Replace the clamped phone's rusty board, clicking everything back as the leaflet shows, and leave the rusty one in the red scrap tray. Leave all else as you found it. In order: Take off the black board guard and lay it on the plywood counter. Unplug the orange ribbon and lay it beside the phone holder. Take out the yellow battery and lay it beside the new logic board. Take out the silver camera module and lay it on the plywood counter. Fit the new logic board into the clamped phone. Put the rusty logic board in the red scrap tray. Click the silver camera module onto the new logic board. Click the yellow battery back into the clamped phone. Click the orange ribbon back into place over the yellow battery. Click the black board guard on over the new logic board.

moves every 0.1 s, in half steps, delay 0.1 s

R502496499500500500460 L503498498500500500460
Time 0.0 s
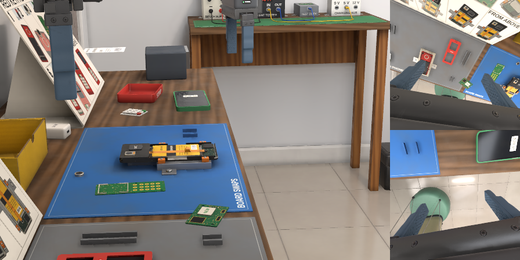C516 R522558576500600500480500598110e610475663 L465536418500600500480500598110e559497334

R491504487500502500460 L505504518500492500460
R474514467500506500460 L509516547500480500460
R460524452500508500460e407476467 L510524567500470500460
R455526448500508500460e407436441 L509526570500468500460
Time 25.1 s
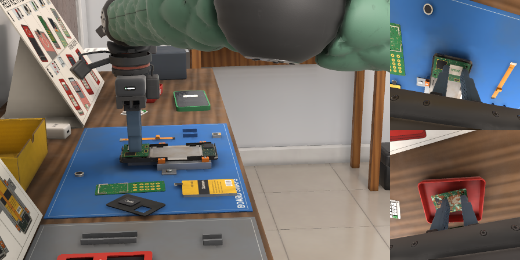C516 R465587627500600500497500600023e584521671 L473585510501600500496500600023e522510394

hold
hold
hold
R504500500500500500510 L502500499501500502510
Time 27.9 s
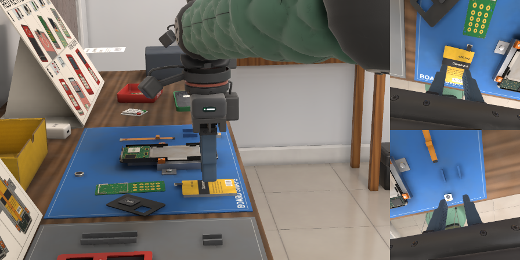C516 R508580544500600501497499600031e564486652 L504584475500600500496500600031e539506356

R509514485
hold
hold
hold
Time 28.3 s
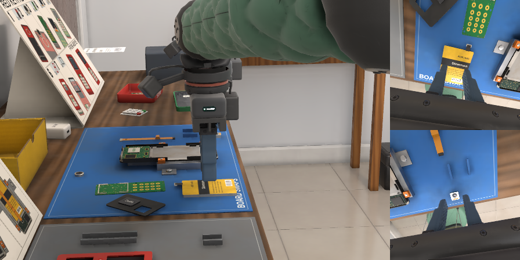C516 R510583541500600500497500600031e560485649 L504584475500600500496500600031e539506356

hold
R502498499
R500498500
hold
R502498499
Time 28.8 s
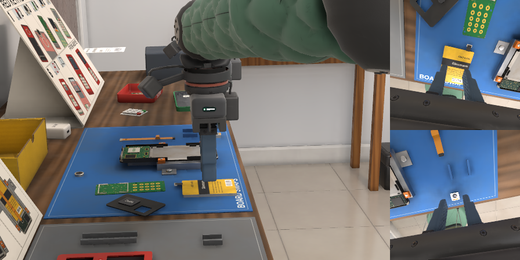C516 R509584541500600500497500600031e560485649 L504584475500600500496500600031e539506356

hold
hold
R502496499500500500497 L502498499500500500536
hold
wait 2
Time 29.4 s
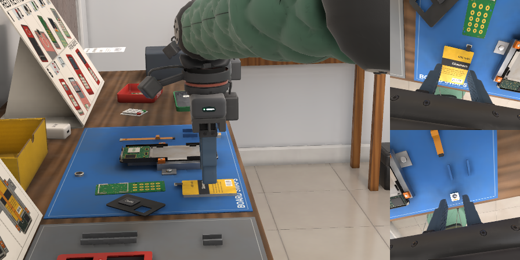C516 R509584541500600500497500600028e560485649 L504584475500600500496500600060e539506356

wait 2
R502500499 L503500498
R502510499 L503510498
R502520499 L505520497
R502520499 L504522500
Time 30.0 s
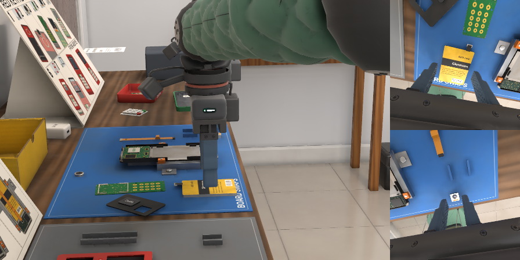C516 R509585541500600500497500600028e559485648 L504586475500600500496500600067e538508356

R502514499 L502516499
R503506498 L502506499
hold
hold
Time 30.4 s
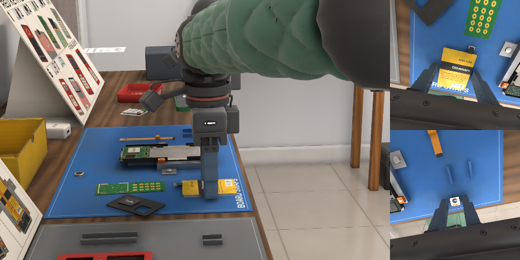C516 R509588541500600500497500600028e558485648 L504589475501600500496500600067e538509356

hold
R503498501500500500472 L502498499501500502460
L502498499501500502460
L502498499500500500460
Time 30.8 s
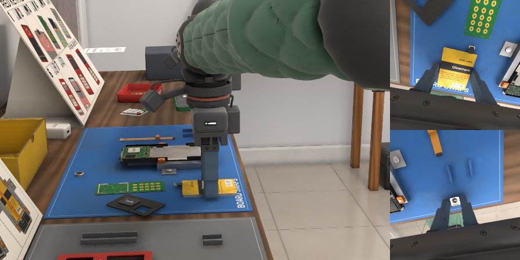C516 R509588541500600500497500600016e558486648 L504589475500600500496500600057e538509355

R502496499 L502498499500500500490
R495486492 L502498499500500500490
R483466480 L502498499500500500490
R464460459
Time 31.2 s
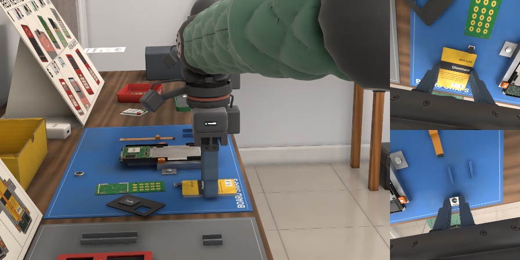C516 R508586540500600500497500600016e557484646 L504589475500600500496500600057e538509355

R443468437e432458425
R428482421e414462408
R421486418e415472405
R422486419e422478405
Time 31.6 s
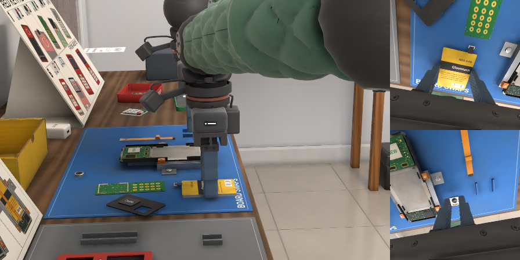C516 R494581525501600500497500600016e543475630 L504589474500600500496500600057e538509356

R424484418e427482404
R424484418e430488405
R425484420e433496407
R439494435e443506422
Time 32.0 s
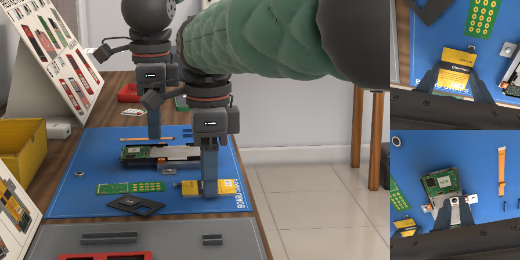C516 R478579509501600500497500600016e530471611 L504589475500600500496500600057e538509356

R460510457e455514445
R480516477e468516466
Re479514482
hold
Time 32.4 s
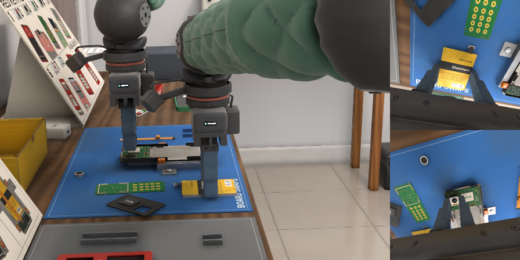C516 R472581503500600500497500600016e525472604 L504589475500600500496500600057e538509356

hold
hold
hold
R503506498
R503516498
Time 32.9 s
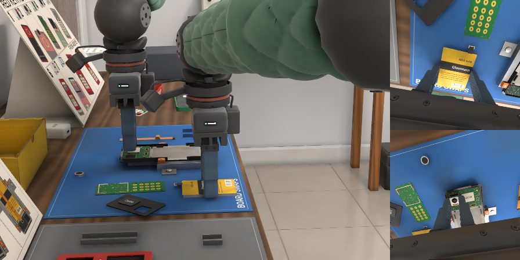C516 R472581503500600500497500600016e525472604 L504589475500600500496500600057e538509356

R503522498
R503518501
R502514499
R502512499
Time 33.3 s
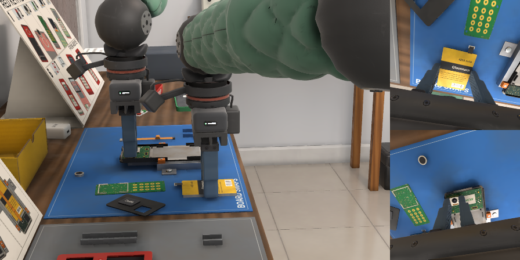C516 R472584503500600500497500600016e524473604 L504589475500600500496500600057e538509356

R502506499 L502498499
R502502499
R502500499
hold
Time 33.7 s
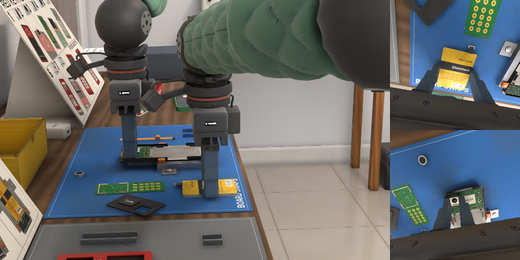C516 R472584503500600500497500600016e524473604 L504589475500600500496500600057e538509356

hold
R502496499
R502494499
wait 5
R502494499501500502512
hold
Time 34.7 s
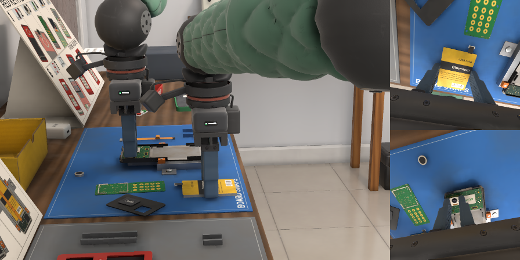C516 R472584503500600500497500600016e524472604 L504589475500600500496500600057e538509356

hold
hold
hold
hold
R505486504
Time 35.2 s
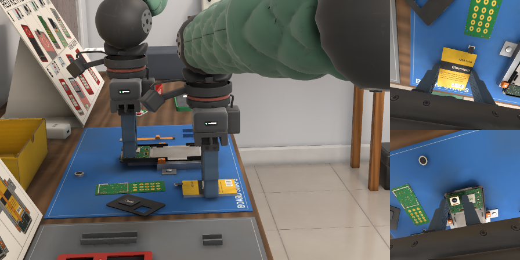C516 R472584503500600500497500600028e525472604 L504589475500600500496500600057e538509356

R507466515
R513462539 L499486506
R518478569 L495464518
R523496592e539530579 L485454543
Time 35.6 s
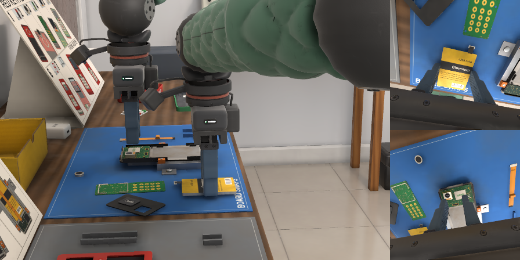C516 R474579511500600500497500600028e531471612 L504586476500600500496500600057e537507357

R526504600 L474464571e466490569
R526506600 L466478591e456496590
R525504598 L461480599e454500599
R521508581 L465482594e459506595
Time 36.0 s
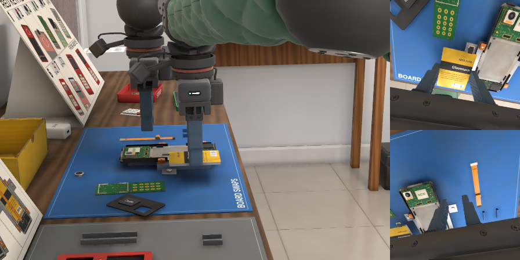C516 R479580531500600500497500600028e542477631 L497581493501600500496501600057e530504374

R516516551 L468482587e466506591
R509518525 L474494567
L486516537
R503500501 L497524514
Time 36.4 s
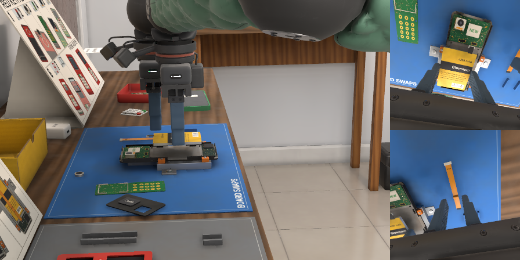C516 R480584539500600500497500600028e546481636 L491580507501600500496500600057e525505387

L501512502
L502500499
hold
hold
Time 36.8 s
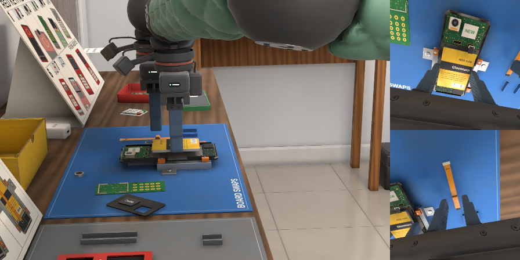C516 R481583539500600500497500600028e546481637 L491583508500600500496500600057e524506388

R502510499500500500493 L502506499
R503520498 L501516497
R503524498 L502524499
R502516499 L503520498
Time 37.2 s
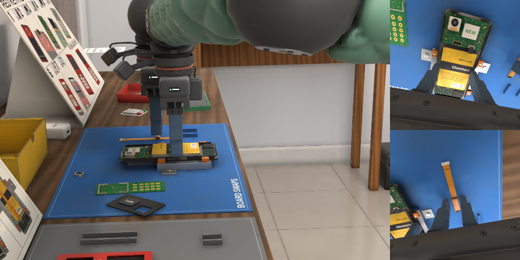C516 R481587539500600500497500600021e545482636 L491585508500600500496500600057e524508388

L503516498
hold
R502498499
hold
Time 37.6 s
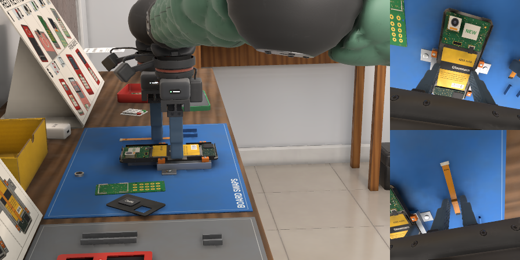C516 R481588539500600500497500600021e544482636 L491585508500600500496500600057e524508388

R502498499500500500479
L502506499
L502496499
L503494498
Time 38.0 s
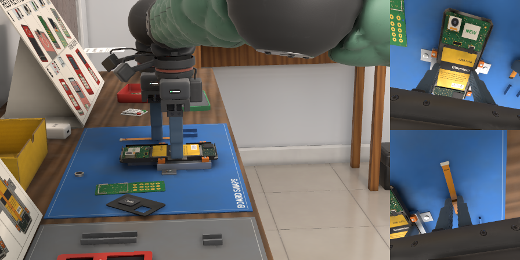C516 R481589539500600500497500600010e544483636 L491585508500600500496500600057e524508388

hold
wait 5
R503496498
hold
hold
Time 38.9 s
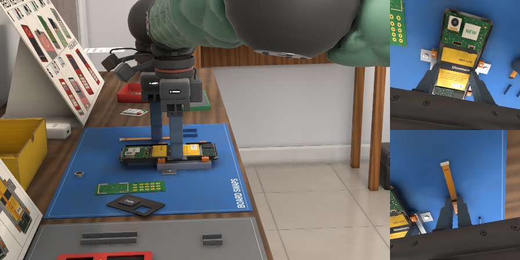C516 R481588539500600500497500600010e545482636 L491585508500600500496500600057e524508388

hold
L502494499500500500510
hold
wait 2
L502484496
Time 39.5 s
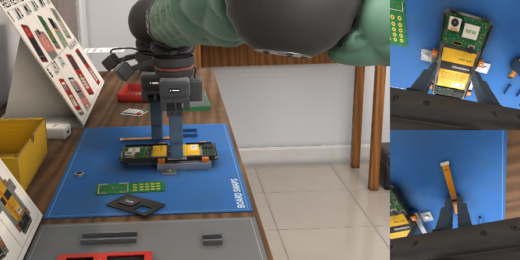C516 R481588539500600500497500600010e545482636 L491585508500600500496500600067e524508388

R502496499 L499464491
L497456485500496500500
L497472481500488500500
L493488471500480500500e506494487
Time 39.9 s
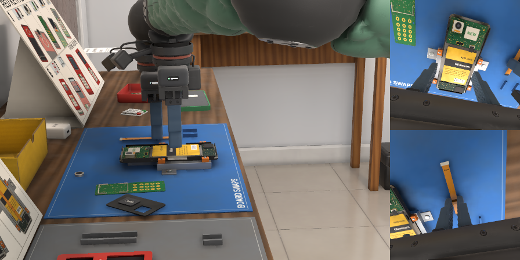C516 R481588539500600500497500600010e545482636 L490579506500600500492500600067e525505385

L488496460500474500500
L484500449500470500500
L483502440500466500500
L481502436500464500500
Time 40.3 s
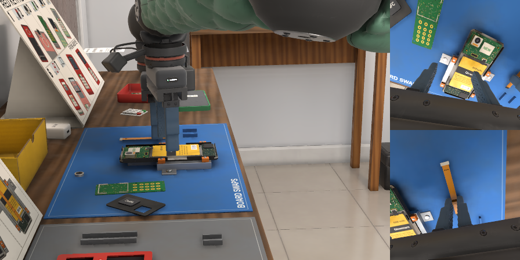C516 R481588539500600500497500600010e545482636 L487579496500600500472500596067e528504378

L479500435500464500500
R506486494 L479500435500462500500
R510466482 L481500436500462500500
R521458458 L479502435500462500500e517500463
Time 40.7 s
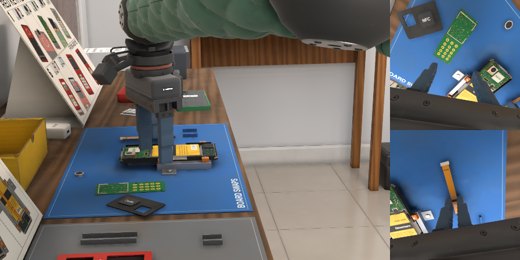C516 R481586538500600500497500600010e545481636 L482580483500600500447500585067e533504368

R532466432 L481502434500464500500
R541478412 L479500435498464501500
R543480404e454472432 L478502433498462501500
R542482406 L479500438500464500500
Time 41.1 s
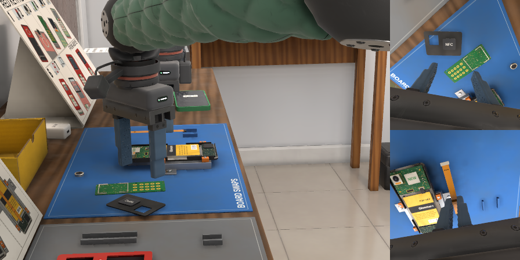C516 R489580521500600501497499600010e540473625 L478581470500600500427500568067e537502360

R541482412 L482502443500466500500
R536492427 L488500455500456500500
R525508453 L497498476500434500500
R512516478 L501496494500414500500e500486507
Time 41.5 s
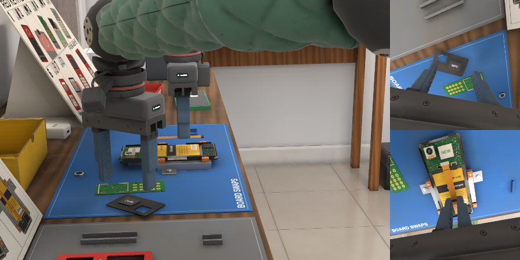C516 R495580507500600500497500600010e534468613 L475581461501600500408500540067e540502355

L502496503498398501500
L501496502498390501500
L502498499500388500500e496482517
L502498496501390502500
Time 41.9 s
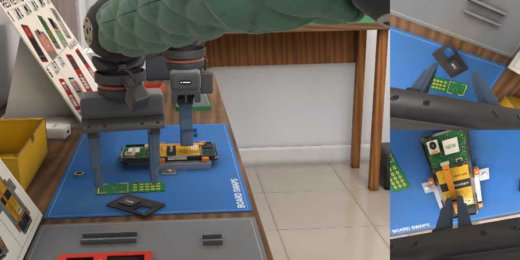C516 R495581506500600500497500600010e533468613 L475581461500600500403500476067e541498357

L502496496501396502500
L503502498500414500500e495488515
L502510499500440500500
L503514501500470500500
